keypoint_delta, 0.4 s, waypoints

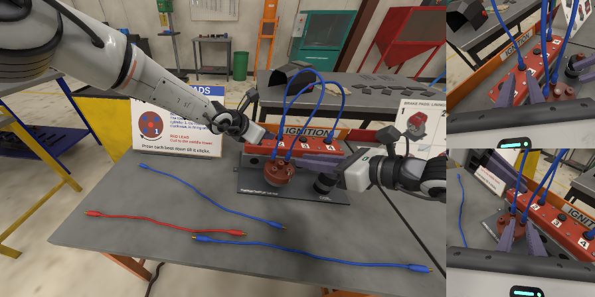R 245 340 341, -46 54 71, 83 -2 56, 26. L 157 322 456, 67 54 51, 59 3 -80, 26. Base. Camera 505, 0 65 76, 100 0 0

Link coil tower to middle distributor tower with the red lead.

R439485481528559454519549465 L383486445459559464471551471
